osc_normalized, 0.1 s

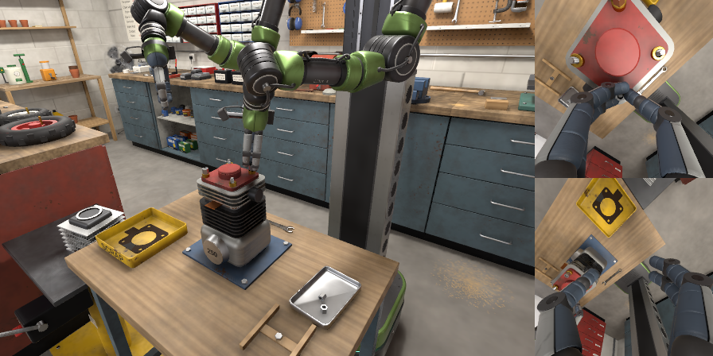R 534 -335 385, 0 0 -100, -59 -81 0, 70, tips 0 -45 145, 12 43 147, -12 43 146. L 508 -65 256, 10 -11 -99, -80 -60 -1, 0, tips 0 8 145, 12 -2 143, -12 -13 146. Base. Camera 1027 395 549, -70 -56 -44, -61 79 -4

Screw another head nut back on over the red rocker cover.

[0.000, 0.000, 0.000, 0.000, 0.000, 0.000, -0.12, 0.000, 0.000, 0.000, 0.000, 0.000, 0.000, 0.000, 0.000, 0.000, 0.002, -0.001, -0.001, 0.000, 0.000, 0.000, 1.00, 0.000, 0.000, 0.000, 0.000, 0.000, 0.000, 0.000, 0.000, 0.000, -0.002, 0.001, 0.000]
